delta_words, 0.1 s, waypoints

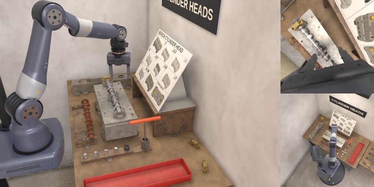R -110 567 1188, 0 100 4, 100 0 -6, 73. Base. Camera 793, -1 49 87, 100 1 0

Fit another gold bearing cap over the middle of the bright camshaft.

R right 67 up 17 near 79 tipaway 1 cw 14 B500499500
